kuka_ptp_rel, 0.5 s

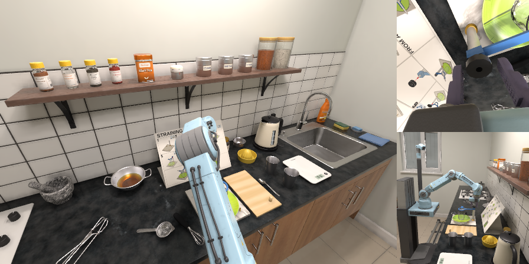R joints 1 51 -34 70 6 79 42, 659 -196 176, 1 0 -100, -98 18 -1, 46. Torso joints 576. Base. Camera 22 145 731, 79 -38 -48, -43 -90 0

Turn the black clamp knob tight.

PTP_REL {A1 5.82, A2 -4.82, A3 15.98, A4 4.24, A5 -11.34, A6 -6.33, A7 -47.57}
